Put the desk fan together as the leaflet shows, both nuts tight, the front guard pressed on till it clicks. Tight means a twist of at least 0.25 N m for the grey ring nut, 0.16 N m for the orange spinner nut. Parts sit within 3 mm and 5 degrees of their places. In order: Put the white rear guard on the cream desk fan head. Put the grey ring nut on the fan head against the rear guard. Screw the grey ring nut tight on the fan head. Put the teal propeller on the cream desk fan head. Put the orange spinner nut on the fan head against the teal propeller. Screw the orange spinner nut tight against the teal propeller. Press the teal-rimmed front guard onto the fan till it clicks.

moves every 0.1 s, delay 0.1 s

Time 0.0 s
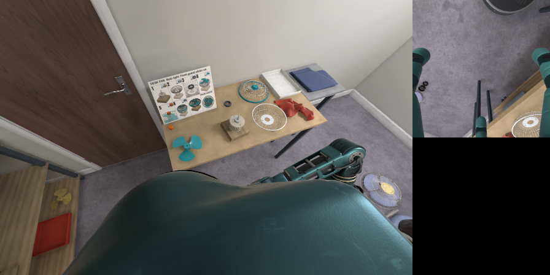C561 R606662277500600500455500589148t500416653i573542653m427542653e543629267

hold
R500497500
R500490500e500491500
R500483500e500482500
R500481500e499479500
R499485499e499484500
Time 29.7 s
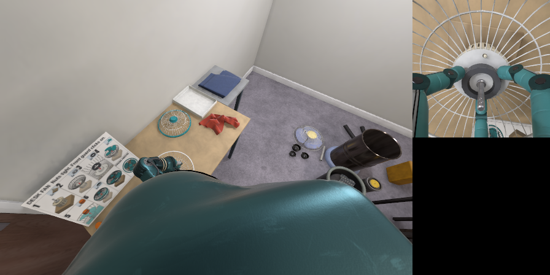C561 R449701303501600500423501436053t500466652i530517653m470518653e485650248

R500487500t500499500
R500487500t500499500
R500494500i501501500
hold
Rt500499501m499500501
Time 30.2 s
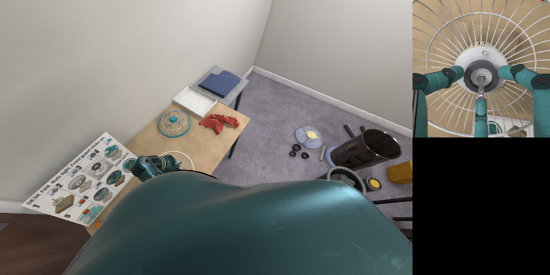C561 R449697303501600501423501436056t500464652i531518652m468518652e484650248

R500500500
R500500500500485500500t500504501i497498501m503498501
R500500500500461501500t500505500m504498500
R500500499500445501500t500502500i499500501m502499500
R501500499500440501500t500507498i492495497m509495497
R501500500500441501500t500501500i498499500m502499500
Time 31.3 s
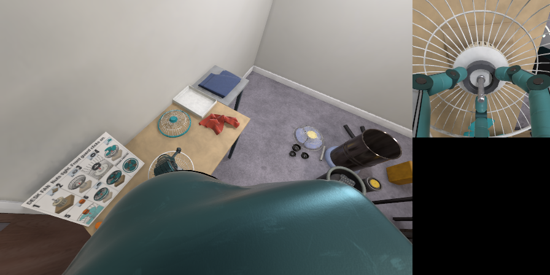C561 R449698303500600500543500410046t500468653i527516652m473516652e496650235

R501504499499543500500
R500504500500554499500
R500504500500559499500
R500504500500561499500
R501503500500559499500m499501501
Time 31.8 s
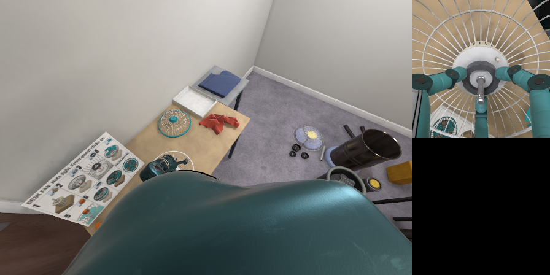C561 R449699303499600501460500408047t500468653i527516652m473516652e492651242

R501498500500540498500
R501494501499514498500t500501500
R500494501499481499500
R500497500500455500500
R501499499500443501500
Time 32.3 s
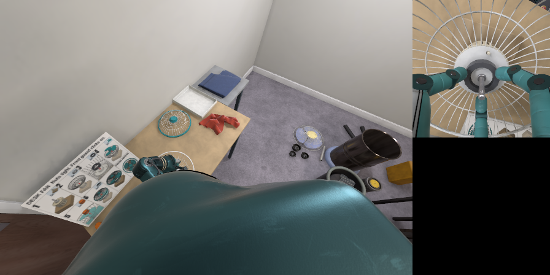C561 R449697303500600500432500426047t500468653i527516652m472516653e486651247

R501499499500441501500
R501499500501443501500
R500500501501446501500
R499503501501461501500m501500499
R500508501501482501500
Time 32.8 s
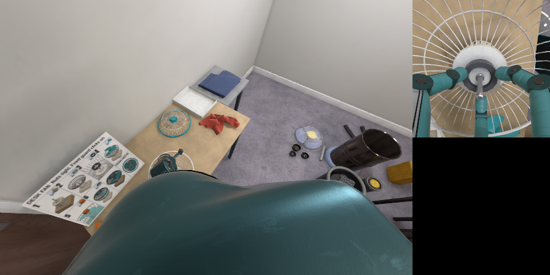C561 R449697303500600499530499405047t500469653i527516652m472516653e496651236

R500508500500508500500
R500505499500533500500t500499500
R500504499500548500500
R500504500500556500500m500500501
R500504500500560499500
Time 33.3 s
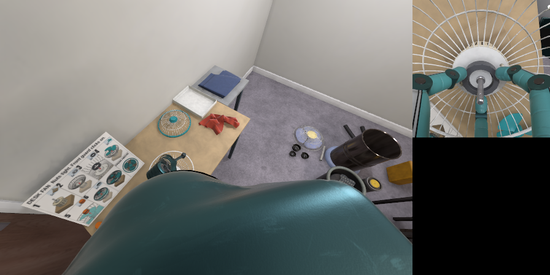C561 R449699303499600500496500400047t500468652i527516652m473516652e495651238

R500503500500562499500
R500501500500554499500
R500496501499532499500
R501493501499504499500
R501495500500473499500
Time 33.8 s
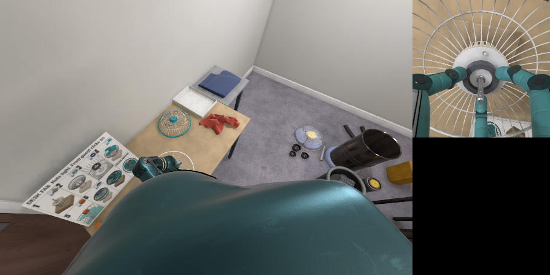C561 R449698303500600501424500435047t500468652i528516652m472516653e485651248

R501498499500451500500
R501499499500442500500
R501499500500441501500
R500500500500443501500
R499500501501449501500
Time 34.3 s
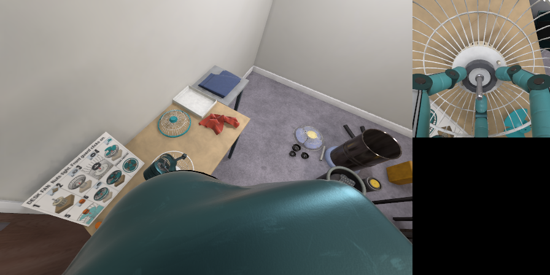C561 R449697303500600499507499400047t500468652i527516652m473516653e494651240

R499504502501467501500
R500509501501490501500
R501508499500516501500
R501504499500538500500
R500504500500551499500t500501500
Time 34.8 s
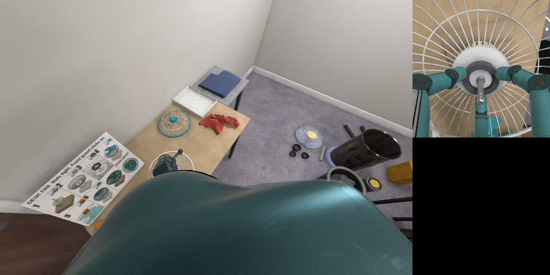C561 R449699303499600500535500406047t500467653i527516652m473516652e496650236

R500504500500557499500
R500504500500561499500t500502500
R500503500500562499500
R500500501500548498500
R501495501500525498500m499501500
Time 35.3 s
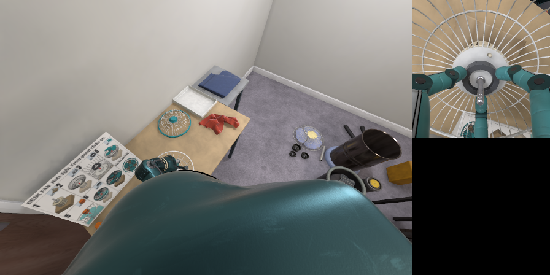C561 R449699303499600501432500427047t500467653i528516652m473516652e488651246

R501493500t500502499
hold
Rt500499500
hold
Rm501500500
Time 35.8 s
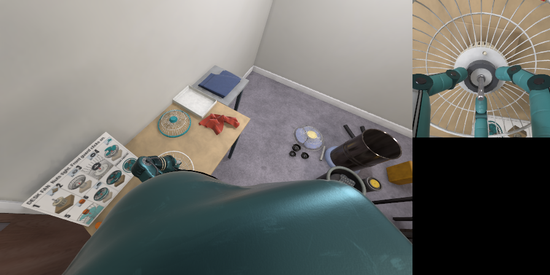C561 R449697303500600501423501436047t500469652i528516652m472516652e484650248

R499500501499487500500
R500500500499463500500
R501500499500446500500
R501500499500441501500
R501500500500441501500
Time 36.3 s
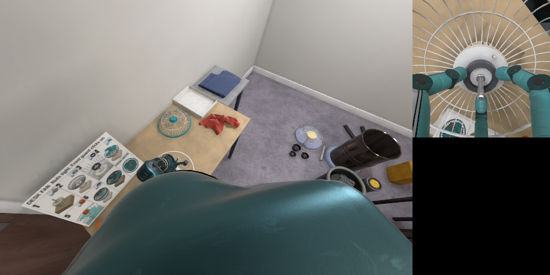C561 R449697303501600500470500404047t500468652i527516652m472516652e490651243

R500500500501444501500
R499501501501453502500
R499505501501474502500
R500509501501498501500
R501507499500524500500
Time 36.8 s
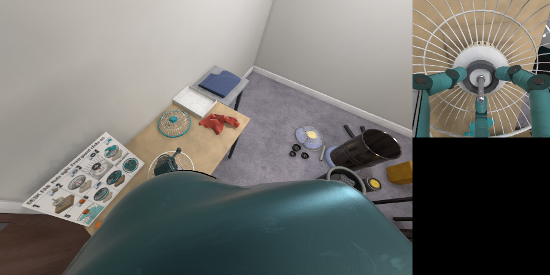C561 R449699303500600500544500410047t500468652i527516652m473516652e496650235

R501503499499542500500
R500504500500553499500t500501500
R500504500500559499500
R500503500500561499500m500500501
R500502500500560499500
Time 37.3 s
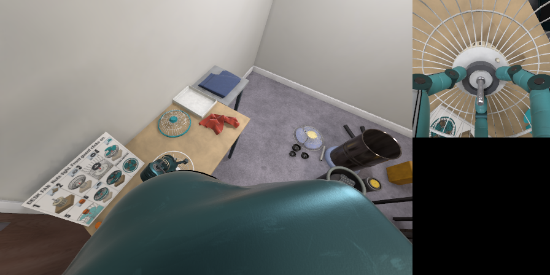C561 R449699303499600501462500408048t500467652i528516652m472516652e492651241

R501498500500542499500t500502500
R501493500499517499500
R501494501499484499500
R500497500500457500500t500499500
R501499499500443500500t500499500
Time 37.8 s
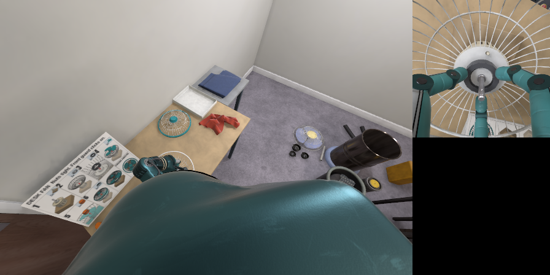C561 R449697303500600500438500422046t500469652i528516652m472516653e486651246

R501499499500440500500
R500500500500442501500
R500500501501446501500
R500502502501459501500
R500507501501480501500
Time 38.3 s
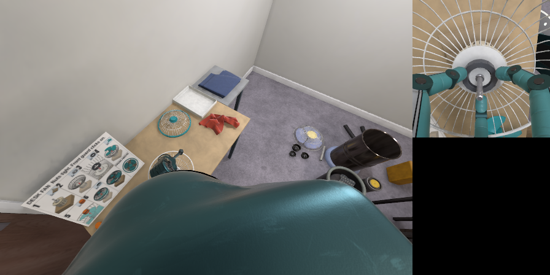C561 R449697303500600500536500407047t500468652i527516652m472516653e496651236

R500509500500506501500
R500505499500531500500
R500504499500546500500
R500504500500555499500
R500504500500560499500
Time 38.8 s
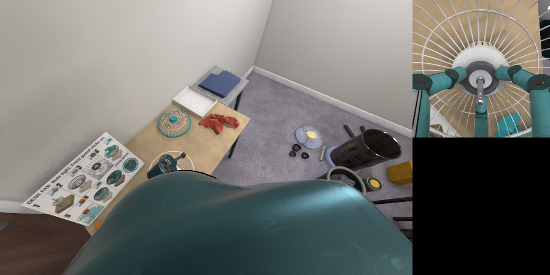C561 R449699303499600500498500400047t500468652i528516652m473516652e495651238

R500503500500561499500
R500502500500556499500t500501500
R501497501500535498500
R501493501499507498500
R500494500499476499500
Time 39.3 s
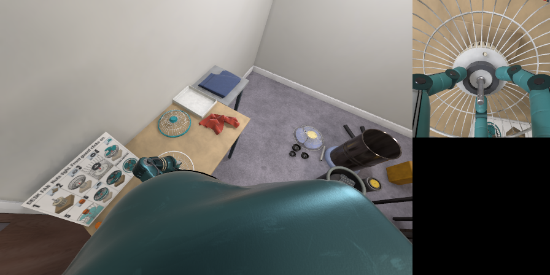C561 R449699303500600501425500434047t500468652i528516652m472516653e485651248

R501498499500452500500
R501499499500442501500
R501499500500441501500
R500500501501443501500
R500500501501447501500
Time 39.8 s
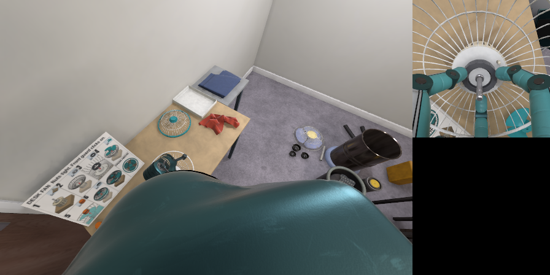C561 R449697303500600499505499400047t500469652i528516652m472516653e493651240

R499504501501465501500
R500509501501488501500
R500508499500514501500
R501504499500536500500
R500504499500550499500
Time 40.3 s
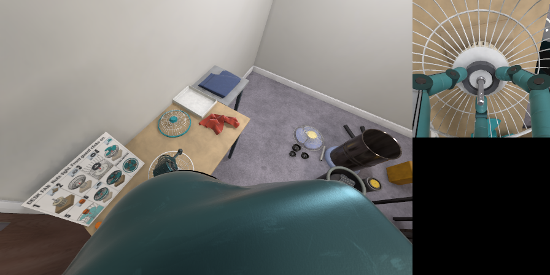C561 R449699303499600500530501405047t500468652i527516652m472516653e496650236

R500504500499557499500
R500503500499560499500
R500503500500562499500m500500499
R501501500500551499500
R501495500500527499500
